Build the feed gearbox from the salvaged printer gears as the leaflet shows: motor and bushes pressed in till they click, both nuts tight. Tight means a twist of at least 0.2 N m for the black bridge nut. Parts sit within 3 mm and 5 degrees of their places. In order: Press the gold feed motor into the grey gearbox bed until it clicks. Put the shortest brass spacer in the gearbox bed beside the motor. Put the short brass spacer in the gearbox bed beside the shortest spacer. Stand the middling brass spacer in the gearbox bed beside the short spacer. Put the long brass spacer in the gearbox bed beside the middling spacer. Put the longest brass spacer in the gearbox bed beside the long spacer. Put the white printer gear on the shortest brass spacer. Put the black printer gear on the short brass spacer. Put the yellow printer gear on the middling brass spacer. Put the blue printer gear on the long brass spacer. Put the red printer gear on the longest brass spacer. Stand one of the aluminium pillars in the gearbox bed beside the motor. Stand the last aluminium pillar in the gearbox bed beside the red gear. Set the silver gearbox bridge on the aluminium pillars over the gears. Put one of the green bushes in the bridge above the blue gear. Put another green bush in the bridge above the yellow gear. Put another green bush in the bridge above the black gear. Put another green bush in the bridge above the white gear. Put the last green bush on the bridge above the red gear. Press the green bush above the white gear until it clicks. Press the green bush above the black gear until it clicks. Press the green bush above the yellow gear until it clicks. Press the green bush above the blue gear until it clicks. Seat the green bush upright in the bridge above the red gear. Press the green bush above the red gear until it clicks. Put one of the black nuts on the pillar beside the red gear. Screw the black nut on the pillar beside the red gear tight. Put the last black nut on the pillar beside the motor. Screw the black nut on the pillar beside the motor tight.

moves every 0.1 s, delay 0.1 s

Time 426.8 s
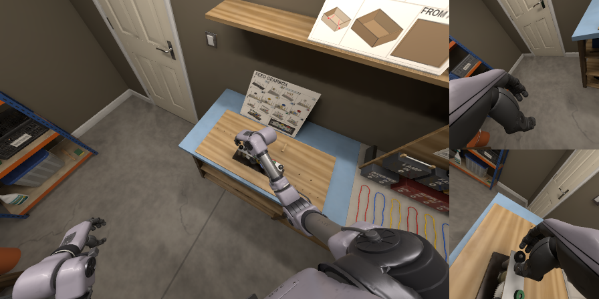C562 R524685355502600500423502564031t515524624i523570626m505570625r489540566l473537559e570648267 L381666248500600500549500413044t515482624i523424626m505424625r487424622l466423609e424637154 E471562

R500498500500443502500
R499498500500443502500
R499498500500442502500
R499499500500446501500
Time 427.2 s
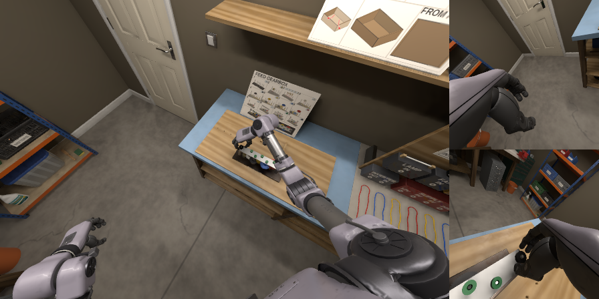C562 R524685355501600500401501489031t515524624i523570626m505570625r489540566l473537559e571640284 L381666248500600500549500413044t515482624i523424626m505424625r487424622l466423609e424638154 E471562

R498503500499465501500
R499507500499485501500
R500506499500497500500
hold
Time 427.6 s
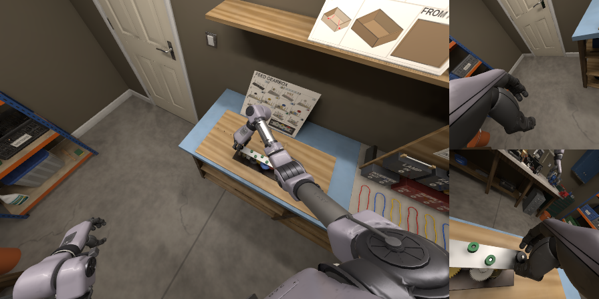C562 R524686355500600500419500442031t515524624i523570626m505570625r489540566l473537559e559632295 L381666248500600500549500413044t515482624i523424626m505424625r487424622l466423609e424638154 E471562

hold
hold
R500500501500501500500t500502500i500498500m500499500
R500500501500502500500t500505500i499494500m500495500
R500500501500501500500t500508500m500492500
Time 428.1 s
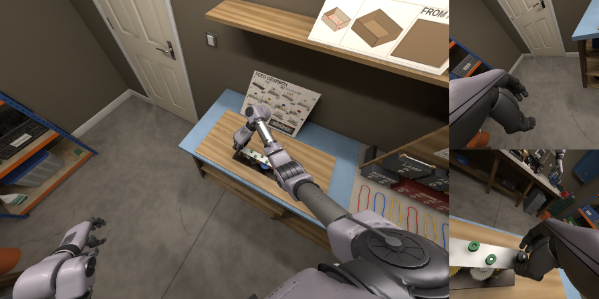C562 R524686355500600500419500442030t515524624i523570625m505570625r489540566l473537559e559632295 L381666248500600500549500413044t515482624i523424626m505424625r487424622l466423609e424638154 E471562

R500500500500499500500t500504500i499494500m500496500
Rt500504500i499494500m500495500
R500500500500503500500t500504499i500497499m500498499
R500501500500520500500t501513496i500495498m500494498r500500498l500501498
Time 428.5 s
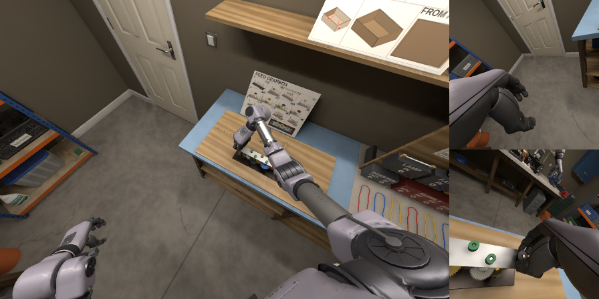C562 R524686355500600500419500442020t515529625i522563626m505564625r489540566l473537559e559632295 L381666248500600500549500413044t515482624i523424626m505424625r487424622l466423609e424638154 E471562

R500501501500539500500t501516495i500494497m500494497r500500497l500500497
R499500500500549500500t501516495i499493498m500493497
R499500500500551501500t502516494i499491497m500491496r500500497l500500498
R499500501500551501500t502518494i499490497m500490496r500500497l500500498
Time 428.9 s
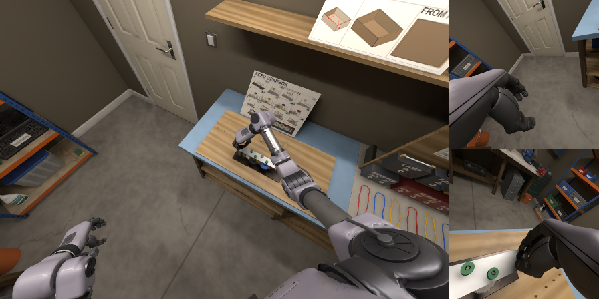C562 R524687355501600500401501484017t515531624i522563625m505564625r489540563l473538557e569639286 L381666248500600500549500413044t515482624i523424626m505424625r487424622l466423609e424637154 E471562

R499500501500551501500t502520493l500500498
R499500501501552500500m500490496r500500497l500500498
R500500502501551500500l500501498
R500499502500552500500
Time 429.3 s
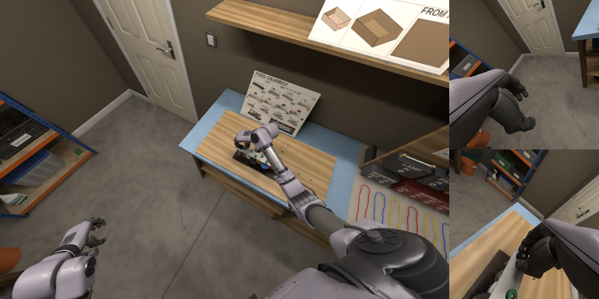C562 R523687355500600499415500553016t516531624i522562625m505564625r489540560l473538554e572647269 L381666248500600500549500413044t515482624i523424626m505424625r487424622l466423609e424637154 E471562

R501499502500551500500r500501498l500501498
R501500502500551499500
R501500502500550498500
R501499502500546498500t501516495i499492498m500492497r500501499l500501499
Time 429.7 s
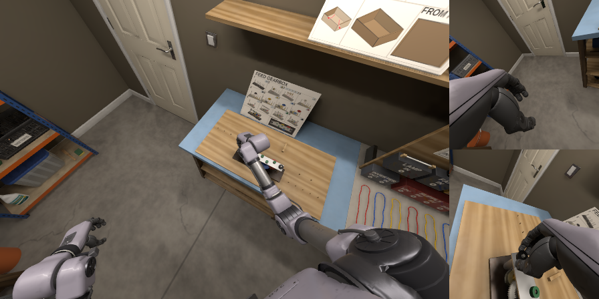C562 R523687356498600499473500596017t515531624i522562625m505563625r488541557l473539552e559651258 L381666248500600500549500413044t515482624i523424626m505424625r487424622l466423609e424638154 E471562

R502499502501540499500t501519493i499491497m500491496r500501499
R502499502501538499500t502517495i499493498m500492497l500501499
R503499501500537499500t503515495i500495498m500493497r500501499
R503499501499537499500t504518495i500494498m500492497
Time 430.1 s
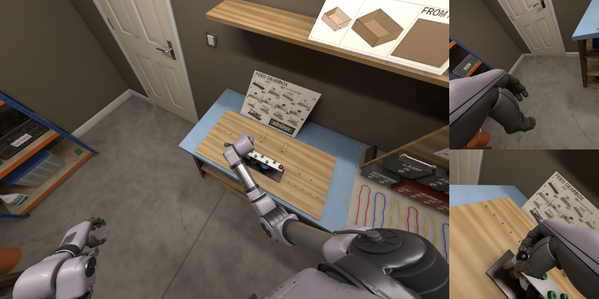C562 R523687356499600500533500595017t513530624i522561625m505564625r488542556l472540551e545650257 L380666248499600500549500413044t515482624i523424626m505424625r487424622l466423609e424638154 E471562

R503499501499535499500t505520493i499492497m500491496
R503499500500523499500t506521493m500491496
Ri499490497m500493497
hold
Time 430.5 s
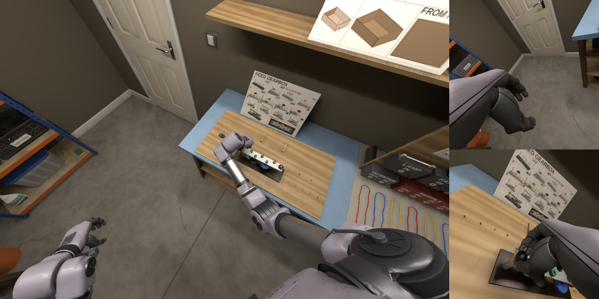C562 R524687356499600500570500571016t512530624i522562625m505561624r488543556l472540551e538646263 L381666248500600500549500413044t515482624i523424626m505424625r487424622l466423609e424638154 E471562

hold
R501500502499517500500
R501500502499532500500t507522492m500495498
R501499502500527499500
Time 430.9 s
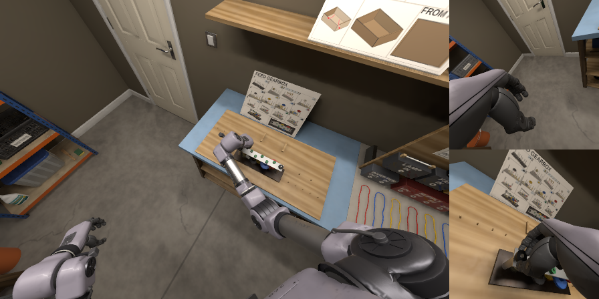C562 R524687356499600500576500565016t512530624i522562625m505561623r488543556l472540551e536645264 L381666248500600500549500413044t515482624i523424626m505424625r487424622l466423609e424637154 E471562

R501499501t510522493
hold
Rt511522493
Rt509517495i499493498m500496499
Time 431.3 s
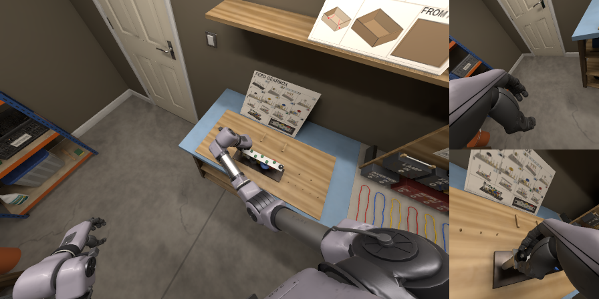C562 R524687356501600501589499545017t511530624i522562625m505561624r488543556l472540551e533642269 L381666248500600500549500413044t515482624i523424626m505424625r487424622l466423609e424637154 E471562

Rt503506499i500498500m500499500
R501499502500499501500t499500500i500501500m500501500
Rt500499500
Rm500501500
R500500501t501500500i500501500m500502500
R500500501499499500500t501498500i500503500m500504500
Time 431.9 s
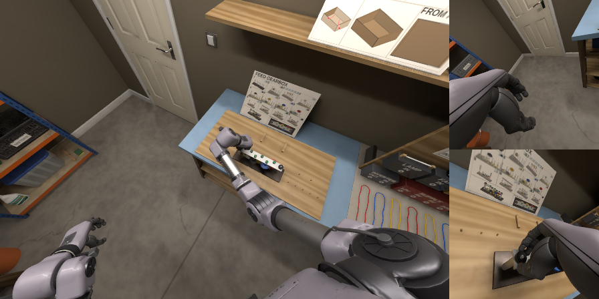C562 R524686356500600501589500546020t509527624i522563625m505562624r488543556l472540551e534642269 L381666248500600500549500413044t515482624i523424626m505424625r487424622l466423609e424637154 E471562

Rt501497499i500504500
R500500500500500500500i500504500
Rt501498499
Rt500499500
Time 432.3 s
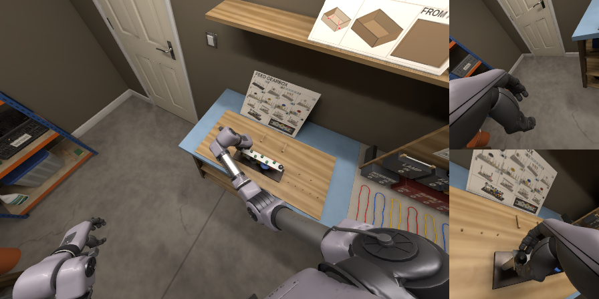C562 R524686356500600500589500546027t510524623i522566625m505566624r488543556l472540551e534642269 L381666248500600500549500413044t515482624i523424626m505424625r487424622l466423609e424638154 E471562

Rt505501501i500498500m500501501r500497510l501498509
R499501500500501500500t505504501i500495500m500498501
R498501500m500497501
Rt501504500i500495500m500496500r500500503
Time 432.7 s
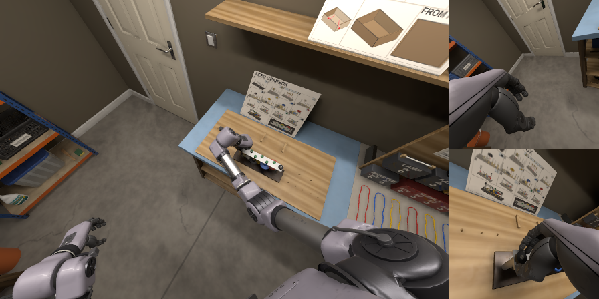C562 R524687356500600500589500546026t514525624i522566625m505566625r489540563l473538557e534642269 L381666248500600500549500413044t515482624i523424626m505424625r487424622l466423609e424638154 E471562

R499500500500499500500t500504500i500495500m500496500
Rt500504500i500495500m500495500
R499501500500501500500t501504499i500497499m500498499
R499501500500507500500t502516495i499492497m500493497r500500498l500500498
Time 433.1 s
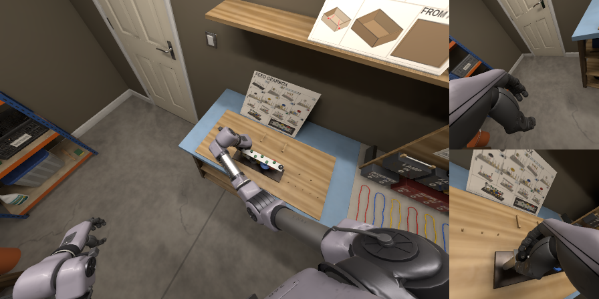C562 R524686356500600500589500546019t515528624i522562626m505563626r489540566l473538560e533642269 L381666248500600500549500413044t515482624i523424626m505424625r487424622l466423609e424638154 E471562

R499501499500513500500t503528489i499486494m500488493r500500497
R500500499500516500500t504534485i499482493m500484492l500500497
R500500499499517500500t504532486m500483492r500500497
R501500499499517500500t505533486i499482493m500482492r500500497l500500498
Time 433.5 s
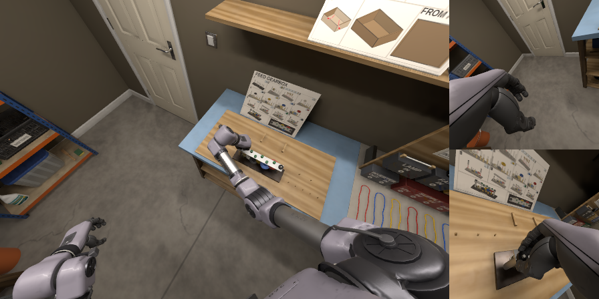C562 R523687356500600501595500533016t514531623i522560625m505563625r489540563l473538558e532640272 L381666248500600500549500413044t515482624i523424626m505424625r487424622l466423609e424638154 E471562

R501500498499517500500t507532486m500481491l500500498
R500500498500518500500t508533486r500500497l500500498
R500500498499517500500t510533485l500500498
R500500497499511500500
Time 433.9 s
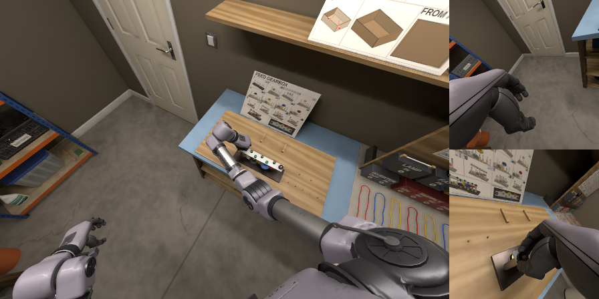C562 R524687357500600501600500509016t510530623i522559625m505563625r489540560l473538555e529635278 L381666248500600500549500413044t515482624i523424626m505424625r487424622l466423609e424638154 E471562

Rr500501498l500501498
hold
hold
R500500497500500500500t506518495i499492497m500490496
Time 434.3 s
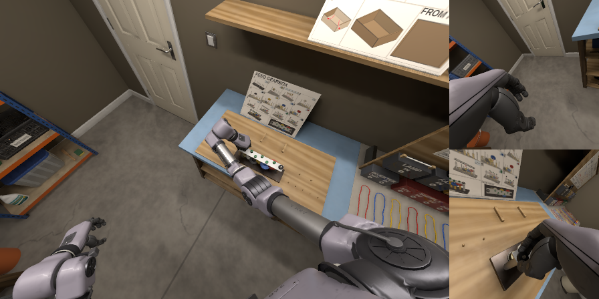C562 R524687357500600501600500500015t511530623i522559625m505563625r488541557l473539553e529633281 L381666248500600500549500413044t515482624i523424626m505424625r487424622l466423609e424638154 E471562

R500500497500499500500t499500500i500499500m500499500r500499501l500499501
Rt500499500i500501500m500501500
hold
R499500498499500500500t501500499i500501499m500501499
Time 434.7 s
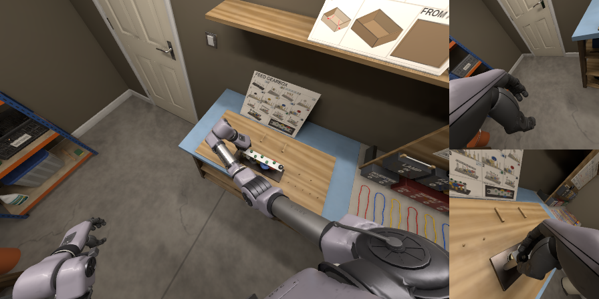C562 R524687357500600501600500501020t510528624i522561625m505565626r489540558l473538553e529634280 L381666248500600500549500413044t515482624i523424626m505424625r487424622l466423609e424638154 E471562

R499499498
Rt500496500i500504500m500505500
Rt502495501i501506500r500500504l500500503
Rt503497501i501506500r500500505l500500504
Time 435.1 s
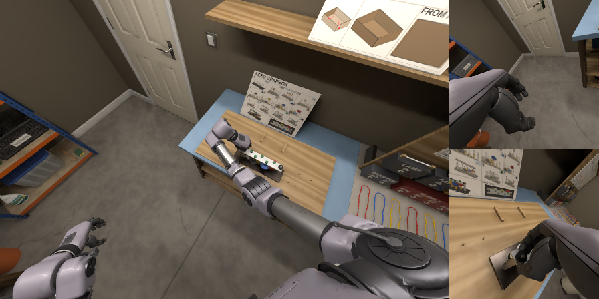C562 R524686356500600500600500501025t511526623i522565625m505568625r489540558l473538554e529634280 L381666248500600500549500413044t515482624i523424626m505424625r487424622l466423609e424638154 E471562

Rt503499501m500501500r500500506l500500505
R501498500t502499500m500501500r500500504
R501488500500499500500t502495500i500504500m500504500r500500503
R502478500500496500500t501492500i501507500m500508500l500500501
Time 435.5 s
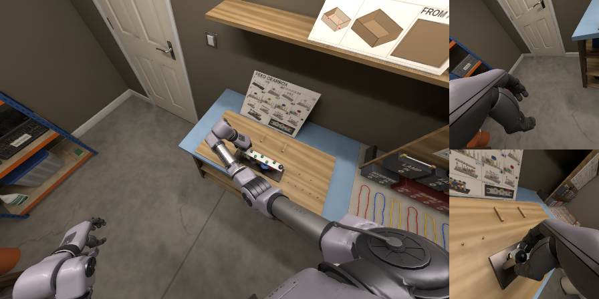C562 R524686356500600500600500501031t514524624i523570625m505570625r489540565l473538559e529634280 L381666248500600500549500413044t515482624i523424626m505424625r487424622l466423609e424638154 E471562

R507477498500485500500t501490500i501510500m500510500
R512483495500473500500t500489500i501511500m500511500
R516489492500465500500t500491500i501509500m500509500
R517491492500463500500
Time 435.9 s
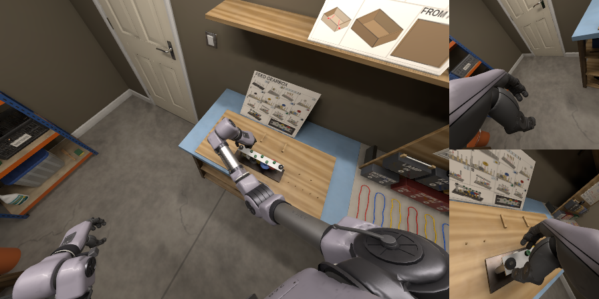C562 R527677355500600500596500528054t515512624i524582625m505582625r489540566l473538559e532639274 L381666248500600500549500413044t515482624i523424626m505424625r487424622l466423609e424637154 E471562

R518492493500462500500
R518492493501461500500
R518492492501461500500
R518492492500461500500
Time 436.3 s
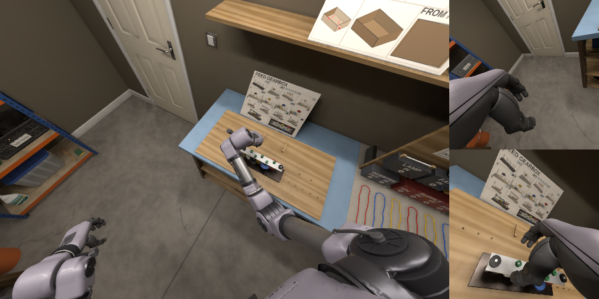C562 R534674352499600500567500574062t515508624i524585625m505586625r489540566l473538559e543648261 L381666248500600500549500413044t515482624i523424626m505424625r487424622l466423609e423637154 E471562

R518492493500462500500
R518492493500462500500
R518492492500462500500
R519491493501461500500
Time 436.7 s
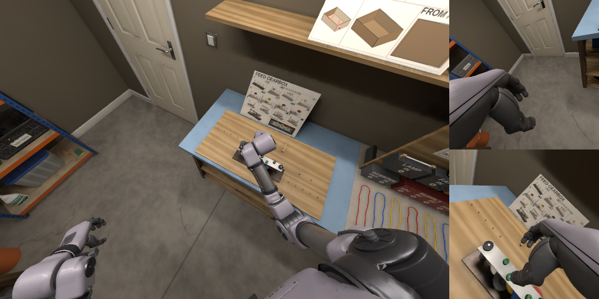C562 R541670349500600500518500598062t515508624i524585625m505586625r489540566l473538559e562652254 L381666248500600500549500413044t515482624i523424626m505424625r487424622l466423609e423637154 E471562

R519491493500461501500
R517492493499463501500
R514494494499469501500
R510497495500477501500
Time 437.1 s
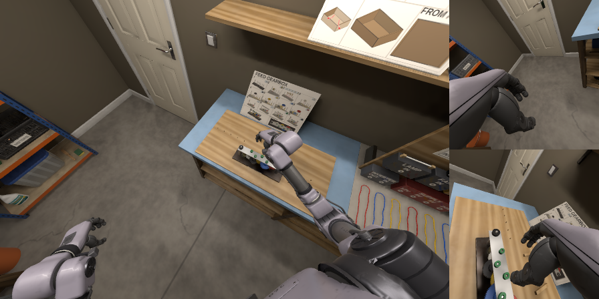C562 R548667346501600501464500593062t515508624i524585625m505586625r489540566l473538559e594646256 L381666248500600500549500413044t515482624i523424626m505424625r487424622l466423609e423637154 E471562

R505499498500489501500
R503500500499497501500
R501501500499500501500
R501501500
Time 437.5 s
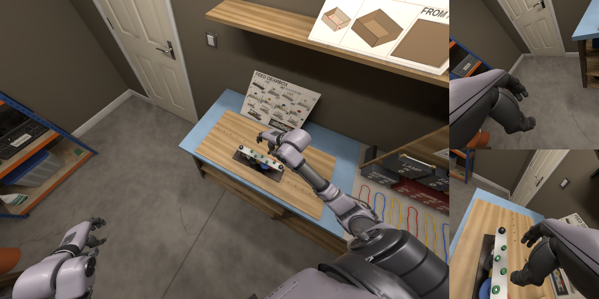C562 R550666345500600500451500587062t515508624i524585625m505586625r489540566l473538559e610637259 L381666248500600500549500413044t515482624i523424626m505424625r487424622l466423609e424637154 E471562

hold
hold
hold
hold
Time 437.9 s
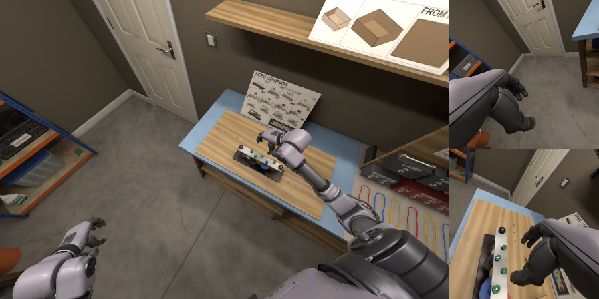C562 R550666344499600500451500587062t515508624i524585625m505586625r489540566l473538559e610637259 L381666248500600500549500413044t515482624i523424626m505424625r487424622l466423609e424638154 E471562

hold
hold
hold
hold
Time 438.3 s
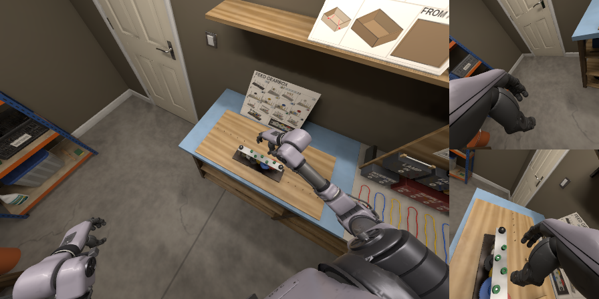C562 R550666345499600500451500587062t515508624i524585625m505586625r489540566l473538559e610637259 L381666248500600500549500413044t515482624i523424626m505424625r487424622l466423609e424638154 E471562

done
